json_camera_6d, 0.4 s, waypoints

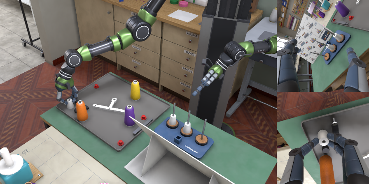R -349 43 1396, 3 76 65, 75 -45 49, 20, tips 0 -18 145, 12 19 147, -12 18 147. L 283 -19 1268, -68 65 -34, -13 35 93, 126, tips 0 75 145, 12 -74 147, -12 -74 147. Base. Camera 1787, 0 -77 -63
{"right": {"position": [-0.349, 0.043, 1.396], "rotation": [-0.661, -0.474, 0.582, 0.750, -0.450, 0.485], "gripper": 0.020, "thumb": [0.000, -0.018, 0.145], "index": [0.012, 0.019, 0.147], "middle": [-0.012, 0.018, 0.147]}, "left": {"position": [0.283, -0.019, 1.268], "rotation": [-0.721, -0.676, 0.152, -0.133, 0.350, 0.927], "gripper": 0.126, "thumb": [0.000, 0.075, 0.145], "index": [0.012, -0.074, 0.147], "middle": [-0.012, -0.074, 0.147]}, "base": [0.000, 0.000, 0.000]}

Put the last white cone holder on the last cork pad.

{"right": {"position": [-0.350, 0.039, 1.392], "rotation": [-0.665, -0.472, 0.579, 0.747, -0.452, 0.488], "gripper": 0.002, "thumb": [0.000, -0.001, 0.138], "index": [0.012, 0.006, 0.142], "middle": [-0.012, 0.005, 0.142]}, "left": {"position": [0.283, -0.019, 1.268], "rotation": [-0.725, -0.673, 0.144, -0.145, 0.354, 0.924], "gripper": 0.126, "thumb": [0.000, 0.075, 0.145], "index": [0.012, -0.074, 0.147], "middle": [-0.012, -0.074, 0.147]}, "base": [0.000, 0.000, 0.000]}
